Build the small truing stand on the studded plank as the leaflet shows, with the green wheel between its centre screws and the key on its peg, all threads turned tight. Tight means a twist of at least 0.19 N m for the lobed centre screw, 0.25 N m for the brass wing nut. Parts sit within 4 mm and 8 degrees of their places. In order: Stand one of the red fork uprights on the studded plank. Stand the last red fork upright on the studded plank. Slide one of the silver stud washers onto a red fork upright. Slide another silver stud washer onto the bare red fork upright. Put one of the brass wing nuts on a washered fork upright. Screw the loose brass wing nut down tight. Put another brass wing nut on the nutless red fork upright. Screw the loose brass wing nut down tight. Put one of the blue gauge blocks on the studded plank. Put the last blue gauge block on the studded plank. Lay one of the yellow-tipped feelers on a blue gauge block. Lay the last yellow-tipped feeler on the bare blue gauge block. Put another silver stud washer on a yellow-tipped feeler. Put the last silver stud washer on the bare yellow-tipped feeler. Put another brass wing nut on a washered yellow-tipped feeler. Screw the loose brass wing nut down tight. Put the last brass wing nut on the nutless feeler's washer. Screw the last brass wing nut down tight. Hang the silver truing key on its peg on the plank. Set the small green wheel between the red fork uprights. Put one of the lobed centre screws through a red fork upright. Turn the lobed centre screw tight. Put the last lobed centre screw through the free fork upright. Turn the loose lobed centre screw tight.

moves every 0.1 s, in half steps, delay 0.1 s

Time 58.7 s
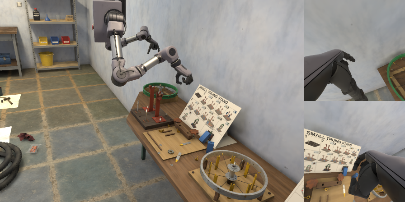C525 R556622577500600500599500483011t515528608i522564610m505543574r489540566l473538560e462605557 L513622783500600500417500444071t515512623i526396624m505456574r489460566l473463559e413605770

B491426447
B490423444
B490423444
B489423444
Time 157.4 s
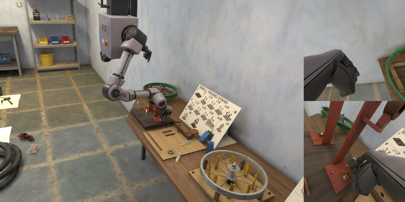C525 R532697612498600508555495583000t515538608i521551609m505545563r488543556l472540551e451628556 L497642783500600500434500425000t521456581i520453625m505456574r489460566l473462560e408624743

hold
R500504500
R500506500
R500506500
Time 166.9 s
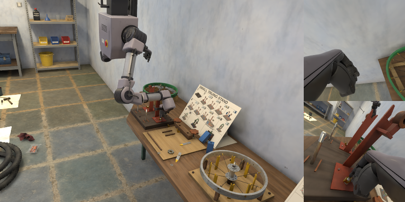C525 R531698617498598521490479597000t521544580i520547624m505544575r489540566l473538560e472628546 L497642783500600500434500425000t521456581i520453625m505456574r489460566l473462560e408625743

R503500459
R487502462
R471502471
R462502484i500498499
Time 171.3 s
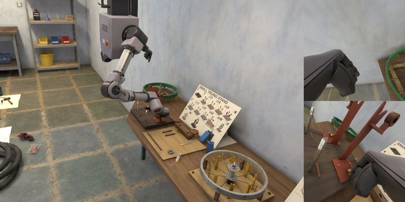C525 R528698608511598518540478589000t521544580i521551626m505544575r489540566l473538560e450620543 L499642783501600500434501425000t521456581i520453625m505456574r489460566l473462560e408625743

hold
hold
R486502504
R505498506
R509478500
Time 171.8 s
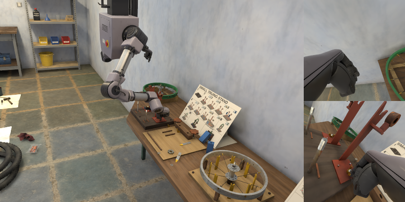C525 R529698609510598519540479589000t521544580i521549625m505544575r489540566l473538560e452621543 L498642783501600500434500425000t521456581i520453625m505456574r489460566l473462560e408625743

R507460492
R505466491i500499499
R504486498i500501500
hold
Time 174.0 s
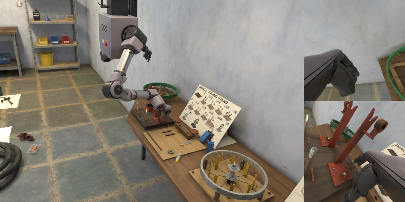C525 R530692608509598519541479589096t515488623i526606624m505606625r489540566l473538560e455618538 L497642783500600500434500425000t521456581i520453625m505456574r489460566l473462560e408625743

R543496454496556502500t500514501i499491501m500490500
R545496453496558502500t500512500i499490500m500489500
R547494454496558502500t500511500i499490500m500489500
R548494456496560502500t500511500i499490500m500489500
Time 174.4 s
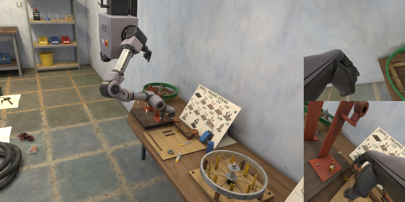C525 R539692599512598513572483568075t515504624i525594626m505594625r489540566l473538560e451617540 L497642783500600500434500425000t521456581i520453625m505456574r489460566l473462560e408625743

R548494456498560501500t500511500i499490500m500489500
R546494457498560501500t500510500i499489500m500489500
R547496454496560502500t500503500i499489500m500489500
R550494455496558502500t500502500i500495500m500495500
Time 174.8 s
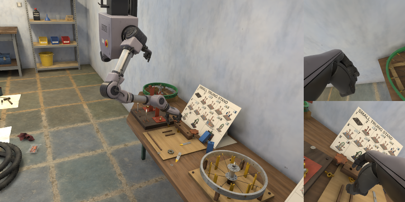C525 R550691588514599505595486529047t515517624i523579626m505579625r489540566l473538560e451621544 L497642783500600500434500425000t521456581i520453625m505456574r489460566l473462560e408625743

R551494453496560502500t500502500i500496500m500496500
R549494453499560503500t500503500m500499500r500500499l500500499
R549494453499560503500t501512498i499493499m500494499r500500498l500500498
R549494453499560503500t500501500i500499500m500499500r500501500l500500499
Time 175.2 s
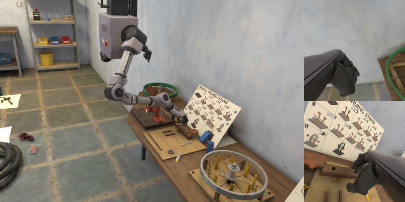C525 R558690580512599500599488493041t515519624i523575626m505575625r489540566l473538559e456624546 L497642783500600500434500425000t521456581i520453625m505456574r489460566l473462560e408625743

R549494453499558503500r500500501l500500501
R549496453500560504500i500502500r500500501l500500501
R549496453500558504500
R551494453500560504500
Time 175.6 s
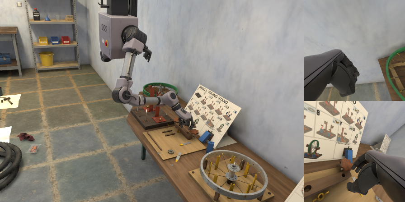C525 R568689570509600497589491455039t515520624i523574625m505574625r489540566l473538559e466629549 L497642783500600500434500425000t521456581i520453625m505456574r489460566l473462560e408625743

R550492451500560504500
R548492452502560504500
R547494454501558502500
R549494453501558502500
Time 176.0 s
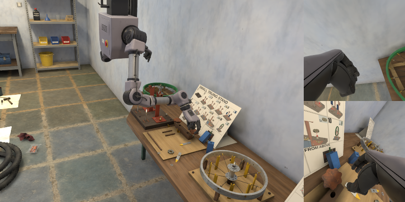C525 R578688559504600496559494420040t515520624i523574625m505574625r489540566l473538559e484633553 L497642783500600500434500425000t521456581i520453625m505456574r489460566l473462560e408625743

R551494453502558504500
R548494452502558504500
R548494452503558501500
R548494452503560501500
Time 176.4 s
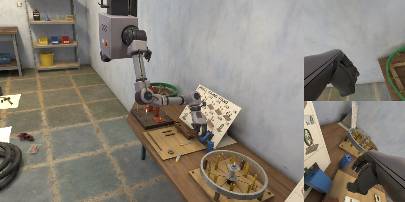C525 R588687550501600497522497402040t515520624i523574625m505574625r489540566l473538559e502632558 L497642783500600500434500425000t521456581i520453625m505456574r489460566l473462560e408625743

R548494452503558501500
R548494452503558501500
R547494454502556499500
R541494459502550499500
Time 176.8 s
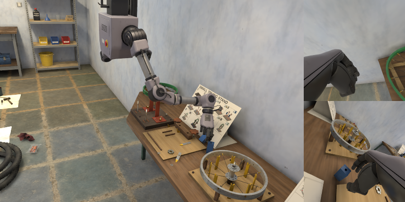C525 R598686540500600499481499402040t515520624i523574625m505574625r489540566l473538559e521627564 L497642783500600500434500425000t521456581i520453625m505456574r489460566l473462560e408625743

R526496475502532499500
hold
R497500499
hold
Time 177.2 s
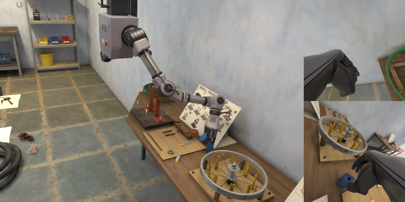C525 R601685537500600500467501406040t515520624i523574625m505574625r489540566l473538559e528624567 L497642783500600500434500425000t521456581i520453625m505456574r489460566l473462560e408625743

R500504500
R500522500
R496542502
R496544502498502501500
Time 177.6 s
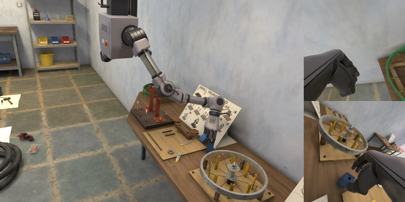C525 R601688536500600500467500405040t515520624i523574625m505574625r489540566l473538559e528624568 L497642783500600500434500425000t521456581i520453625m505456574r489460566l473462560e408625743

R498534501
R502520499500500500500
R500512500
hold
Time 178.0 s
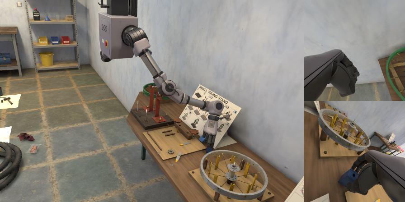C525 R601694537500600500467500406040t515520624i523574625m505574625r489540566l473538559e530624572 L497642783500600500434500425000t521456581i520453625m505456574r489460566l473462560e408625743

R500502500
Rt500502500i500499500m500499500
Rt500506500i500496500m500496500
hold
Rt500505500i500496500m500496500
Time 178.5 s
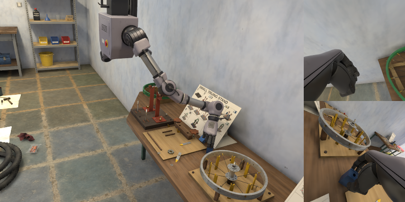C525 R601695537500600500467500406034t515523624i523572625m505572625r489540566l473538559e530624572 L497642783500600500434500425000t521456581i520453625m505456574r489460566l473462560e408625743

Rt500504500i500496500m500496500
Rt500504500i500496500m500496500
Rt500504500i500496500m500496500
Rt500504500i500496500m500496500
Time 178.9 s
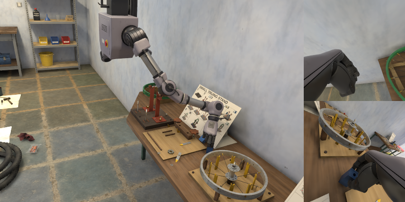C525 R601695537500600500467500406025t515528624i522567625m505567625r489540566l473538559e530624572 L497642783500600500434500425000t521456581i520453625m505456574r489460566l473462560e408625743

Rt500500499i500501500m500501500
Rt501508498i500497499m500497499r500500499l500500499
Rt501517495i499493498m500494497r500500497l500500497
Rt502521493i499489497m500490496
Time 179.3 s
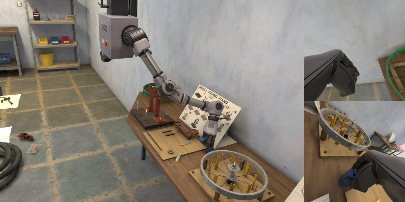C525 R601695537500600500467500406023t515529624i522567625m505567625r489540566l473538559e530624572 L497642783500600500434500425000t521456581i520453625m505456574r489460566l473462560e408625743

R500498500r500500497
R500492500m500490496r500500497l500500498
R500482500t502519494l500500498
R500468500i499489497r500500497l500500498
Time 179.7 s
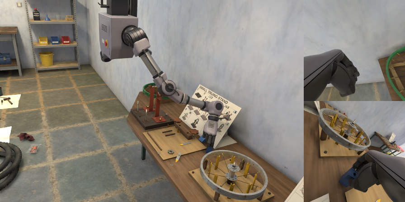C525 R601694537500600500467500406021t515530624i522566625m505566625r489540562l473538556e530624571 L497642783500600500434500425000t521456581i520453625m505456574r489460566l473462560e408625743

R500460500r500501497l500500498
R500472500
Rr500501497l500501498
hold
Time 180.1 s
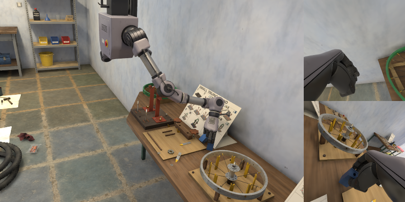C525 R601688537500600500467500406021t515530624i522566625m505566625r488541558l473538553e528624568 L497642783500600500434500425000t521456581i520453625m505456574r489460566l473462560e408625743

hold
R497480512500488500500r500501499l500501499
R493458527500474500500
R486438542500462500500
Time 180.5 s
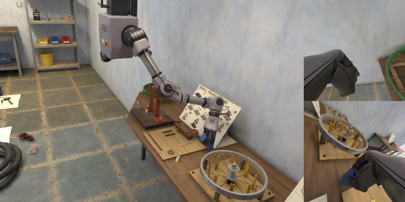C525 R600685538500600500472500404021t515530624i522566625m505566625r488542556l473539552e524626565 L498642783500600500434500425000t521456581i520453625m505456574r489460566l473462560e408625743

R483426550500454500500
R484420556500450500500r500501500l500501499
R484420556500450500500
R484418556500450500500
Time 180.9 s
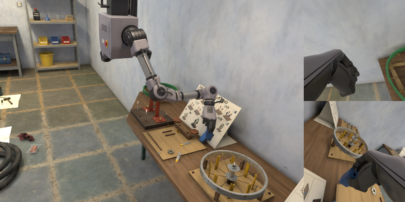C525 R598672547501600499499499400021t515530624i522566625m505566625r488542556l472539551e516628559 L497642783500600500434500425000t521456581i520453625m505456574r489460566l473462560e408625743

R484422551501452502500
R488430545501458502500
R491444537500466500500
R495468522500480500500
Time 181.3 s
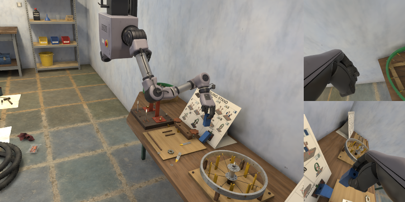C525 R594657557501600499532499405021t515530624i522566625m505566625r488543556l472540551e511626553 L497642783500600500434500425000t521456581i520453625m505456574r489460566l473462560e408625743

hold
hold
hold
hold
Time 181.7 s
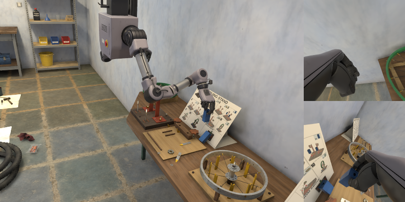C525 R594653560501600499540499408021t515530624i522566625m505566625r488543556l472540551e510626551 L497642783500600500434500425000t521456581i520453625m505456574r489460566l473462560e408625743

B499500500
B496500503
B490501508
B482501515
B474502522
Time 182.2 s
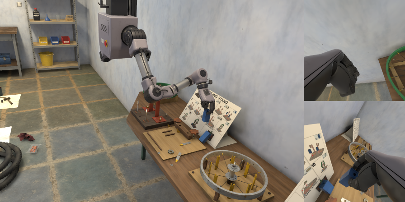C525 R593652561501600499541499409021t515530624i522566625m505566625r488543556l472540551e510626551 L495642783500600500435500424000t521456581i520453625m505456574r489460566l473462560e405625742

B467502528
B459503535
B453503540
B447504545
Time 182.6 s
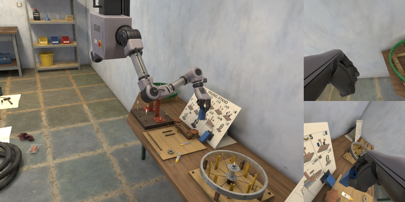C525 R586653568501600499549499413021t515530624i522566625m505566625r488543556l472540551e502626551 L468642781500600500442500419000t521456581i520453625m505456574r489460566l473462560e378624730

B442503549
B437503554
B432503558
B429503560
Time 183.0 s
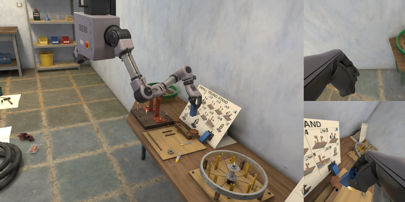C525 R574653578501600499559499419021t515530624i522566625m505566625r488543556l472540551e495626550 L431642774500600500452500412000t521456581i520453625m505456574r489460566l473462560e352624715

B427503561
B425503564
R499500498 B425503564
B425503564
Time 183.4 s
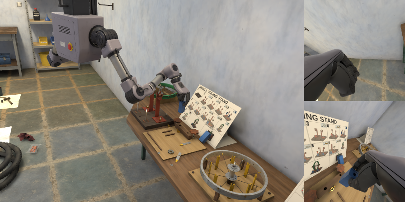C525 R554653589501600499574499433021t515530624i522566625m505566625r488543556l472540551e480626546 L374642752500600500471500404000t521456581i520453625m505456574r489460566l473462560e304624674

B425503564
B426504563
B428504561
B430503559
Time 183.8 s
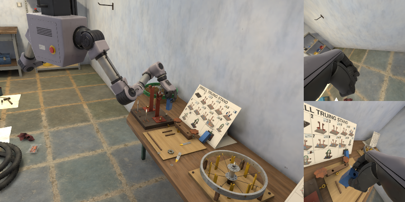C525 R536653595501600499584499445021t515530624i522566625m505566625r488543556l472540551e472626542 L333642728500600500486500401000t521456581i520453625m505456574r489460566l473462560e280624645

B435503556
B439503553
B444503548
B449503542
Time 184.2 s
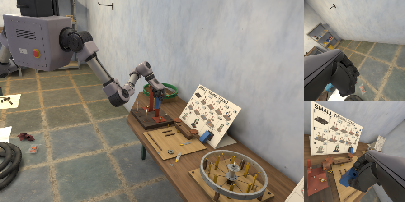C525 R518653598501600500591499460021t515530624i522566625m505566625r488543556l472540551e462626535 L296642696500600500502500400000t521456581i520453625m505456574r489460566l473462560e257624606

B455503537
B463503532
B470502526
B478502519
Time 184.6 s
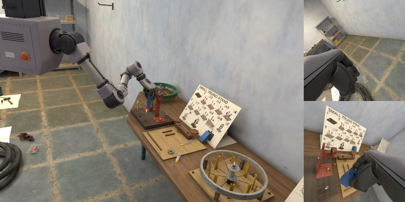C525 R504653598501600500596499471021t515530624i522566625m505566625r488543556l472540551e456626529 L272642669500600500514500401000t521456581i520453625m505456574r489460566l473462560e243624574

B485501513
B493501506
hold
hold
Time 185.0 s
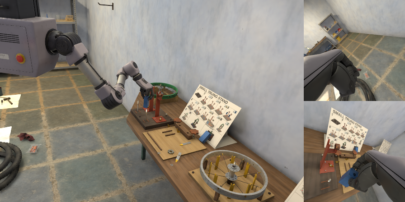C525 R500653598501600500596499474021t515530624i522566625m505566625r488543556l472540551e455626528 L266642662500600500517500402000t521456581i520453625m505456574r489460566l473462560e241624567

hold
hold
R492504526500488500500
R481508555500474500500
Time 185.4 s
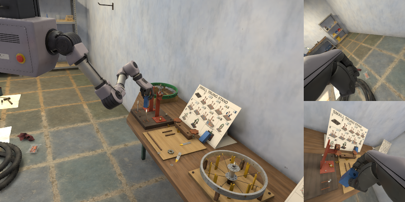C525 R500653598501600500596499474021t515530624i522566625m505566625r488543556l472540551e455626528 L266642662500600500517500402000t521456581i520453625m505456574r489460566l473462560e241625568

R469514582500462500500
R466516593502454499500
R465518597502450499500
R463518603502448499500
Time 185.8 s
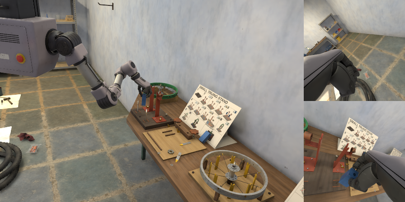C525 R495655612501600500600499497021t515530624i522566625m505566625r488543556l472540551e445632538 L266642662500600500517500402000t521456581i520453625m505456574r489460566l473462560e241625567

R463518603502450499500
R464516598502452499500
R469514587502458499500
R475512571502466499500
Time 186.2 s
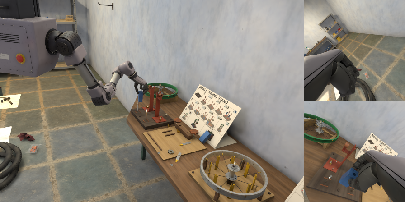C525 R487659635501600500593499536021t515530624i522566625m505566625r488543556l472540551e434635554 L266642662500600500517500402000t521456581i520453625m505456574r489460566l473462560e241625567

R485514540502480499500
R495516513t503519495m500490497
hold
R501504497
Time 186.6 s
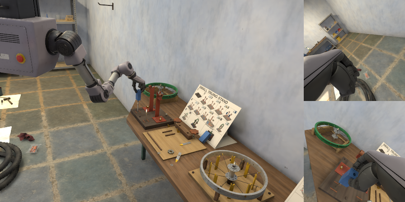C525 R485662643501600501588498547021t515530624i522566625m505566625r488543556l472540551e432635557 L266642662500600500517500402000t521456581i520453625m505456574r489460566l473462560e241625567

hold
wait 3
R501500502
hold
R499498503
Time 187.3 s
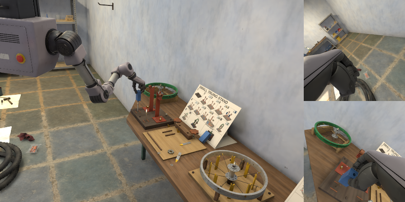C525 R485662642501600501588498547021t516530625i522566625m505565625r488543556l472540551e432635557 L266642662500600500517500402000t521456581i520453625m505456574r489460566l473462560e241625567

hold
hold
hold
R502504499
R503508497
